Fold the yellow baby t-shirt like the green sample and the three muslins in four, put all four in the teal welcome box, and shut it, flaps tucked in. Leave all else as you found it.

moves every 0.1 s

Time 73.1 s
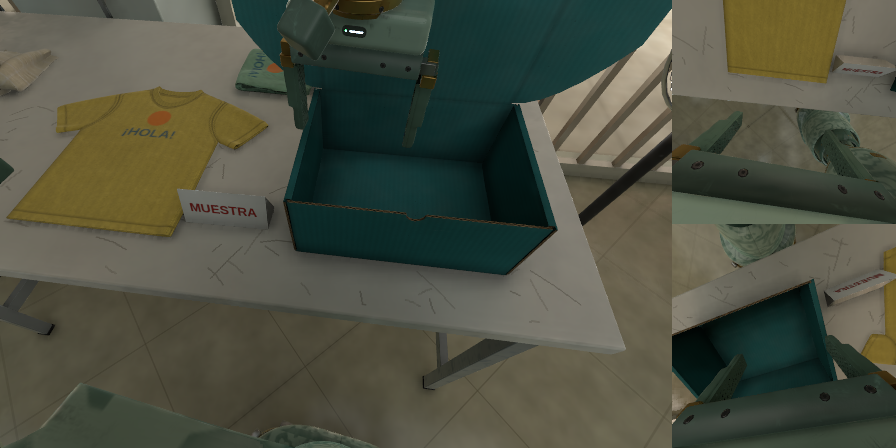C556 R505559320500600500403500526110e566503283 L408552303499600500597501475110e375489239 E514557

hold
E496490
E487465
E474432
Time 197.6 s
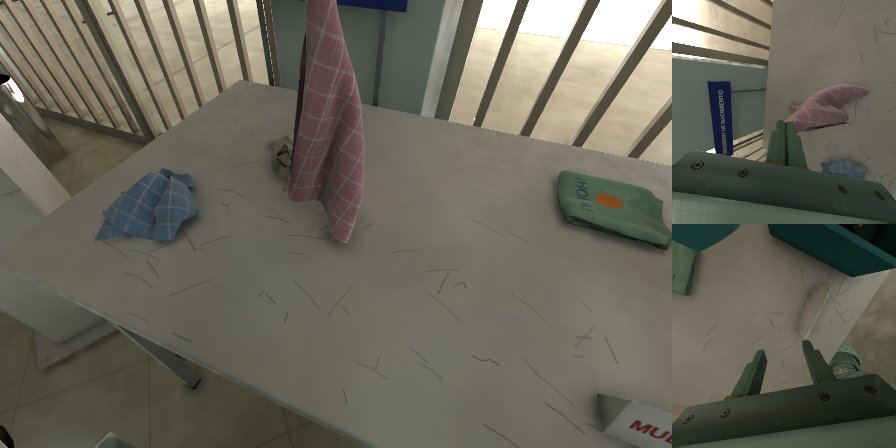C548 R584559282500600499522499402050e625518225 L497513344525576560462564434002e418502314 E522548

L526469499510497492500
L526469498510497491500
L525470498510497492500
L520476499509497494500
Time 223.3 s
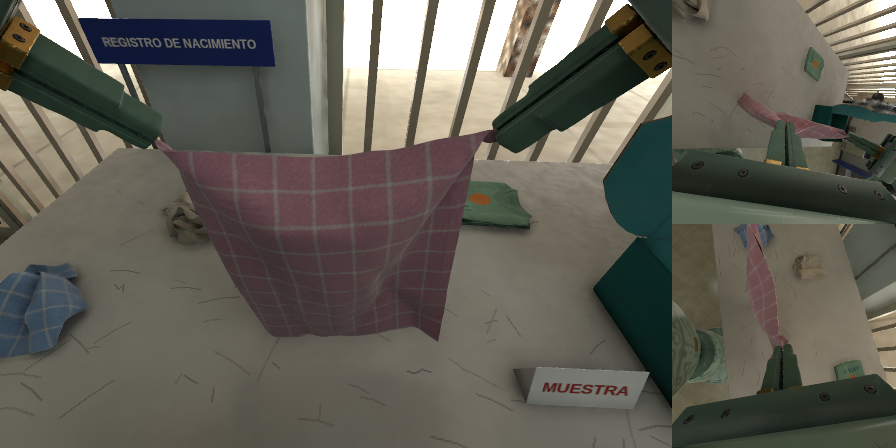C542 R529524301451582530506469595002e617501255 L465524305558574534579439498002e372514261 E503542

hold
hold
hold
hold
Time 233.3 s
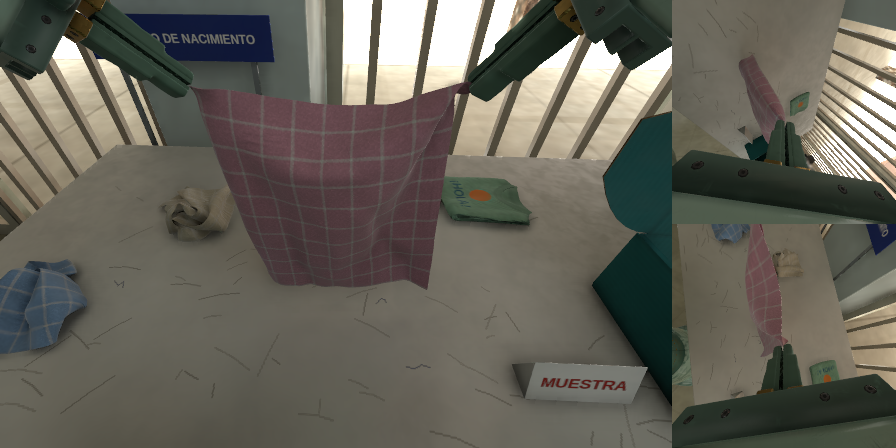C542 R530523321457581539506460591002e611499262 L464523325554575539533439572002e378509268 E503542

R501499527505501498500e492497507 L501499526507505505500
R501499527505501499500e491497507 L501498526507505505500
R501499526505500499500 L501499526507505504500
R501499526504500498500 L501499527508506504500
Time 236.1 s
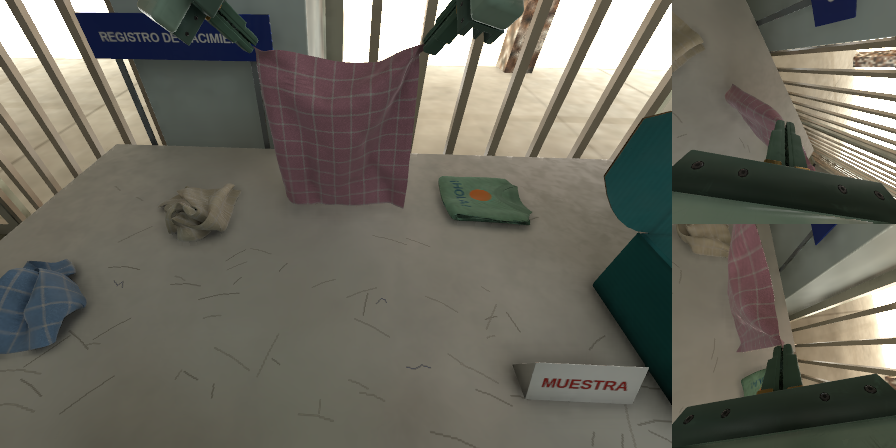C542 R533528373469574560505439579002e589504282 L467528377543570557558430542002e402513291 E503542

R499514482 L499514482499503502500
R499517478 L498518478499503502500
R499520475499500500500 L498520474
R499521473 L498521472499502501500
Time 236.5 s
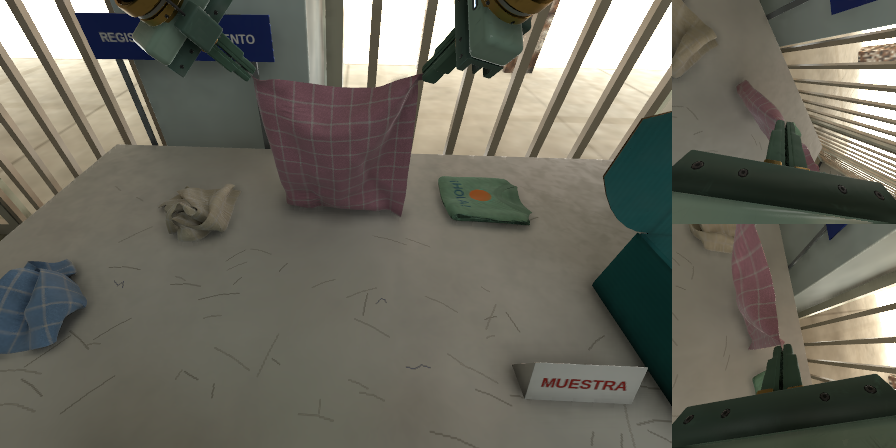C542 R532536365469575559506440580002e596505279 L467535369543572555561432540002e395515288 E503542

R499520473499500500500e515500490 L498521473499503502500
R499519475498500500500 L499520475499503502500
R498518477497499500500 L499519477499504502500
R499518478496499501500 L498518478498505502500
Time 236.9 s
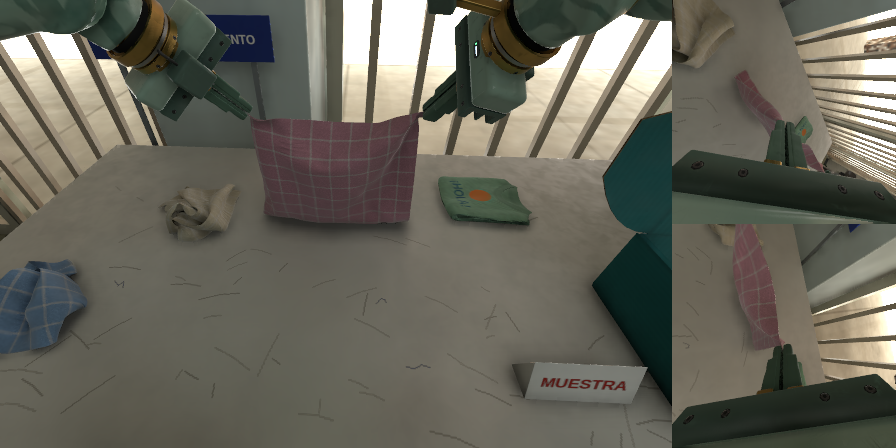C542 R532544354469576557505441581002e603506275 L466545358543573553565434538002e388519284 E503542

R499518479496500501500 L498517479498505502500
R499517479497500500500 L499517479498504501500
R499517479497499500500 L499518479499504501500
R498518479496499501500 L499518479499505502500
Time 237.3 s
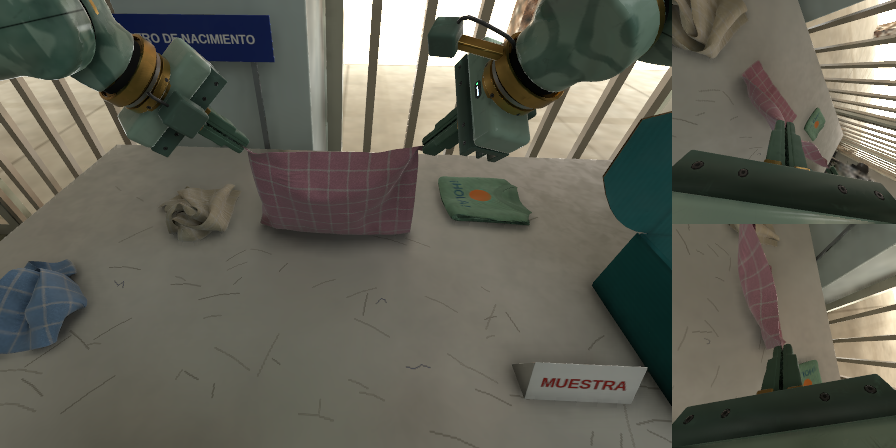C542 R531552345468579553506446584002e607508273 L465552349545575548569436535002e383522280 E503542

R499518480496500501500 L499517479498505502500
R499517479496500501500 L499518479498505501500
R499517479497499501500 L499518479499505501500
R499517479497499500500 L498517479499504502500
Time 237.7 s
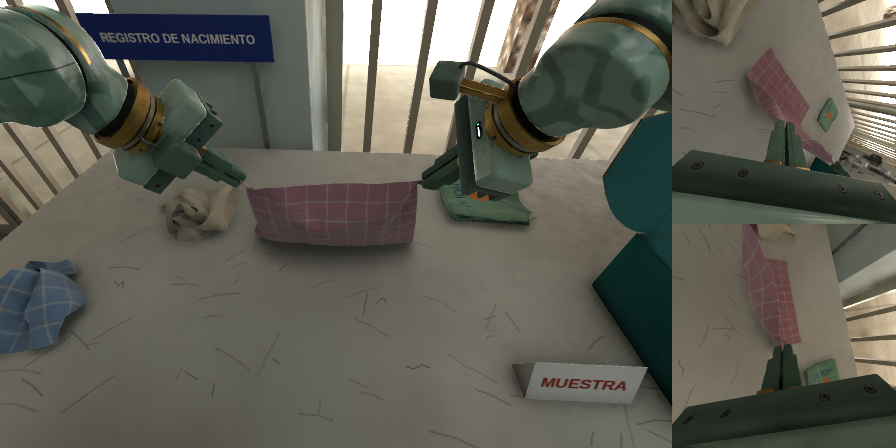C542 R530560336466581549506450586002e610511272 L465561340547577544572438531002e379526277 E503542

R499518479496500500500 L498517479498504502500
R499518479496500501500 L499518479498505502500
R499518479496499501500 L499518479499505501500
R499517480497499501500e504503498 L499517480499504501500e494504493
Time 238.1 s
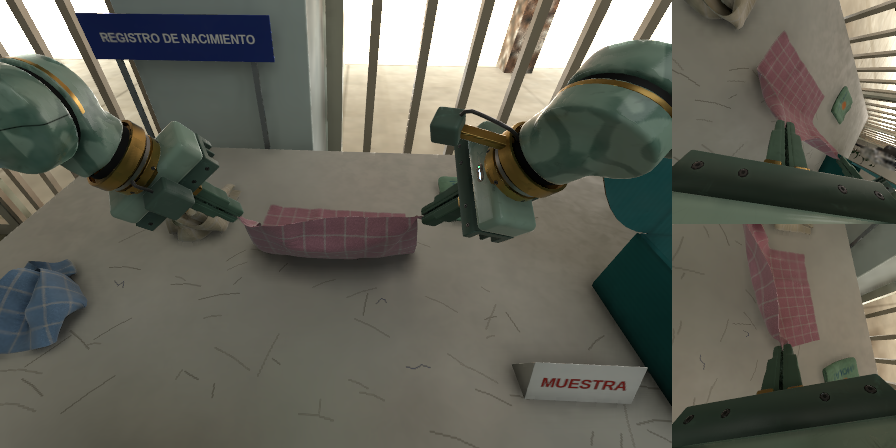C542 R530568327465583544506455589002e613514271 L464569331548579539576441527002e376529274 E503542

R499513484498500500500 L499513484499503501500
R499508489498500500500 L499508489499503501500
R500504494 L499504494
L500501498
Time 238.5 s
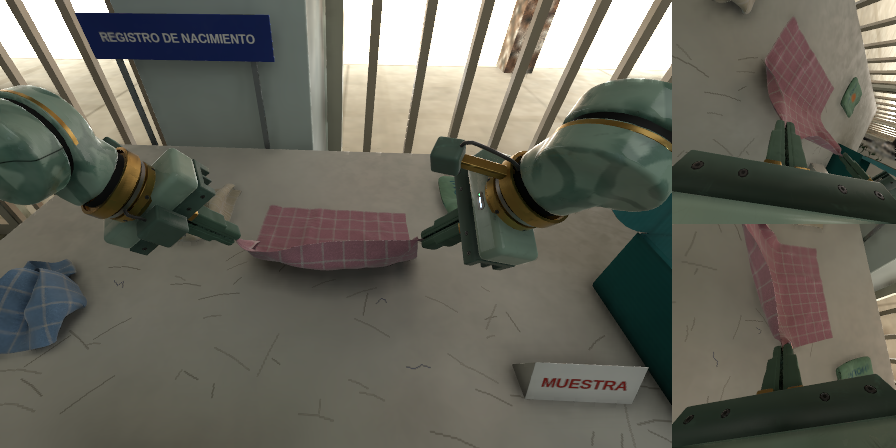C542 R529573322465584542506457590002e613514270 L464573326548580536578442525002e374530272 E503542

hold
hold
hold
hold
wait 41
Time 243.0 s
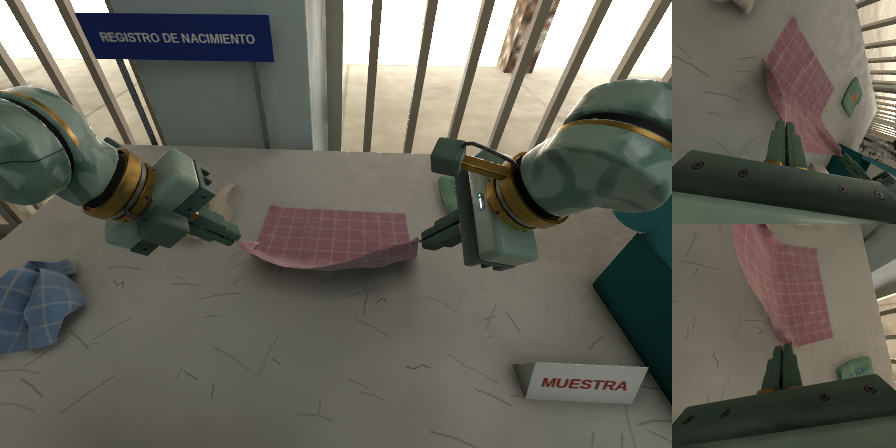C542 R530573322465584542506458590002e613514270 L464573326548580536578442525002e374530272 E503542

R500500499 L500500498
R499503495499500500500 L500503495500501500500
R499507491498500500500 L499507491499503501500
R500511486497500500500 L499511486499504501500
